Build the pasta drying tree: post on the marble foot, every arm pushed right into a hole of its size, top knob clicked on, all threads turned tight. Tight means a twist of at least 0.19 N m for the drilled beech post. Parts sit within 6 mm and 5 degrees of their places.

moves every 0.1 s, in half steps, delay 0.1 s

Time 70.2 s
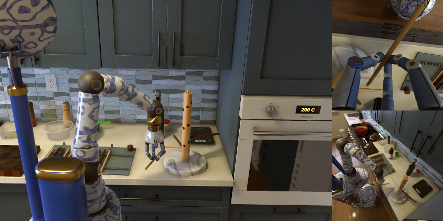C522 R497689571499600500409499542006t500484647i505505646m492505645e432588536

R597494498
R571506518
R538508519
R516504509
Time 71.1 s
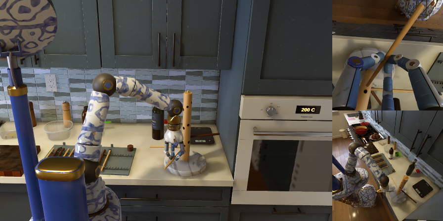C522 R510690573500600500410500543006t500484647i505505646m492505645e440593548

R507500525
R513502545
R511502540
R506500522
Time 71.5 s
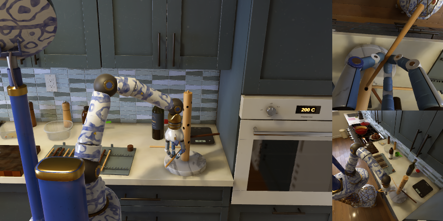C522 R512690580500600500410500543006t500484647i505505646m492505645e441596553

R504500511
R503502508
R503504508
R501504507
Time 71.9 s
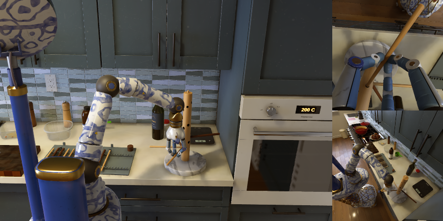C522 R512691582500600500410500543006t500484647i505505646m492505645e442597554

R502502505
R502502505
R501504507
R501504507
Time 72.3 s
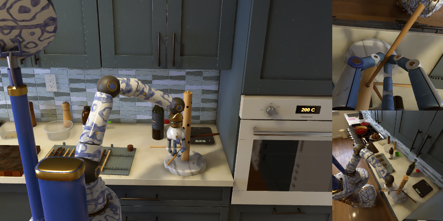C522 R513692583500600500410500543006t500484647i505505646m492505645e443598555

hold
hold
hold
R506498511501498498500t500509496i492493494m507495496
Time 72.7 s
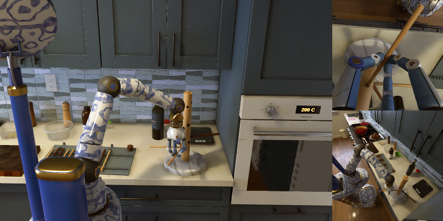C522 R513692584500600500410500543006t500484647i505505646m492505645e443598555

R514498523t500510495i490492493m509494494
R519498532503498499500t500511495
R514500532503502499500
R500500526500514500500
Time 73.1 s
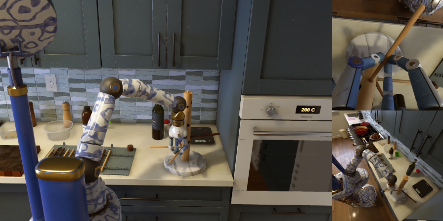C522 R516692590501600501410500543005t500485646i505505646m493505645e445601559

R483500519500530500500e482506516
R475498522501542498500e474504515
R474500526500548500500e474504515
R475500528502552501500e477508518
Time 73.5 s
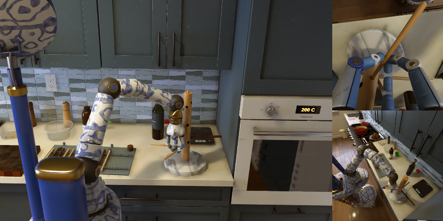C522 R512692594501600501425501566005t500485647i505505646m493505644e441602562

R478500532502552501500
R480500535500554500500
R486500537500554500500
R490500539502552501500
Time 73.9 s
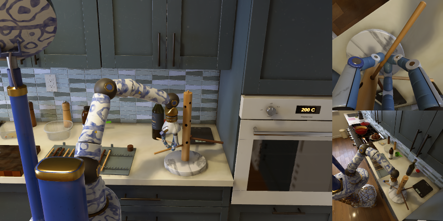C522 R507692601502600500456500590004t500485647i505505646m493505644e436605567

R495500537502550501500
R499500537500546500500
R502500529500538500500t500508497i492494495m506496497
R504498517500522500500t500503499i497498499m502499499
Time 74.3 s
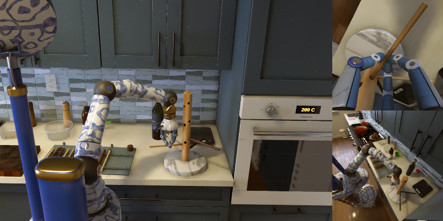C522 R506692609501600500488500599005t500485647i505505646m493505644e435609571

R505498504t500499500i501500500m499500500
R504500500501502498500i501501500m499501500
Rt500498499i502501499m499501499e496502505
Rt500498499i502501499m498501499
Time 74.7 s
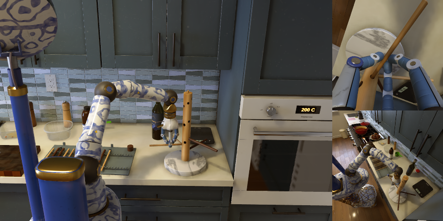C522 R507692609502600500492500600009t500482647i507506646m491506645e435610572

Rt500497500i503501500m498501500
Rt500498500i502501500
R501498498t500498500i508503501m495502502
R498486499t500499500i508503501m494503502
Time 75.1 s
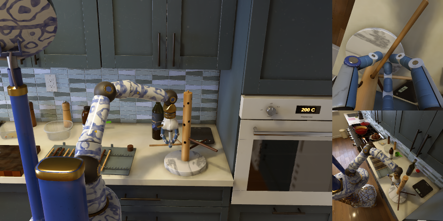C522 R507691609502600500492500600017t500479646i512508646m488508645e435610573

R492474499i507503501m494503502
R476462496501498503500i504502500m496502501
R459458493500498504500
R455466493
